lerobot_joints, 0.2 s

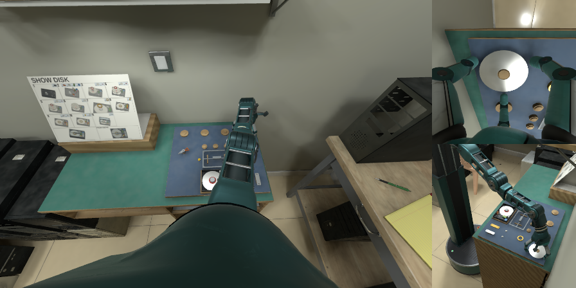R joints 6 59 28 -12 -49 -161, 712 -86 898, 0 0 -100, -94 35 0, 102, tips 0 -60 152, 51 30 152, -51 30 152. Torso joints 690. Base. Head 7 54. Camera 103 9 1575, 58 7 -81, 12 -99 0
{"j1.pos": 6.2, "j2.pos": 58.7, "j3.pos": 28.4, "j4.pos": -12.3, "j5.pos": -48.7, "j6.pos": -161.0, "grip.pos": 69, "thumb_x.pos": 0.0, "thumb_y.pos": -59.8, "thumb_z.pos": 152.3, "index_x.pos": 51.2, "index_y.pos": 29.6, "index_z.pos": 152.1, "middle_x.pos": -51.2, "middle_y.pos": 29.6, "middle_z.pos": 152.0, "t1.pos": 690.2, "forward.pos": 0.0, "left.pos": 0.0, "turn_left.pos": 0.0, "pan.pos": 7.0, "tilt.pos": 54.0}

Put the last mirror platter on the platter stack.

{"j1.pos": 6.2, "j2.pos": 59.3, "j3.pos": 25.7, "j4.pos": -12.7, "j5.pos": -46.5, "j6.pos": -160.3, "grip.pos": 69, "thumb_x.pos": 0.0, "thumb_y.pos": -59.9, "thumb_z.pos": 152.3, "index_x.pos": 51.6, "index_y.pos": 29.7, "index_z.pos": 152.1, "middle_x.pos": -51.5, "middle_y.pos": 29.7, "middle_z.pos": 152.0, "t1.pos": 690.2, "forward.pos": -0.1, "left.pos": 0.0, "turn_left.pos": 0.0, "pan.pos": 7.0, "tilt.pos": 54.0}
